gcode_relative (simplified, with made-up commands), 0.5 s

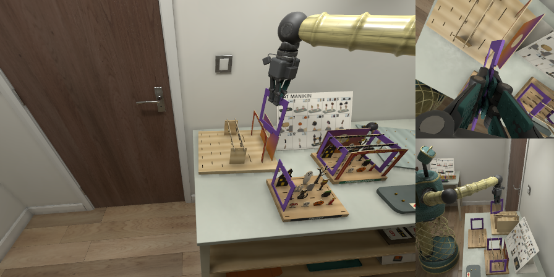R 728 -373 361, 0 0 -100, 21 -98 0, 2. Base. Camera 135 -16 673, 78 -13 -61, -16 -99 0

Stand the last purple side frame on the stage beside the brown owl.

G91 G1 X-49.9 Y-53.1 Z-1.4 A0.0 B-0.4 C41.1 S0.0
